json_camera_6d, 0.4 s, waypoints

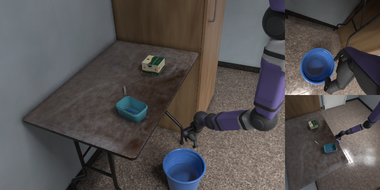R 262 271 1423, 17 91 39, -38 -30 87, 35, tips 15 10 113, 15 84 114, 6 36 87, -8 32 79, -18 33 70. Camera 1554, -6 -79 -60
{"arm": {"position": [0.262, 0.271, 1.423], "rotation": [-0.907, 0.298, -0.297, -0.385, -0.300, 0.873], "gripper": 0.035, "thumb": [0.015, 0.010, 0.113], "index": [0.015, 0.084, 0.114], "middle": [0.006, 0.036, 0.087], "ring": [-0.008, 0.032, 0.079], "little": [-0.018, 0.033, 0.070]}}

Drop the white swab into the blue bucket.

{"arm": {"position": [0.262, 0.268, 1.421], "rotation": [-0.907, 0.298, -0.297, -0.385, -0.298, 0.874], "gripper": 0.035, "thumb": [0.015, 0.010, 0.113], "index": [0.015, 0.085, 0.114], "middle": [0.006, 0.036, 0.087], "ring": [-0.008, 0.031, 0.078], "little": [-0.018, 0.032, 0.070]}}
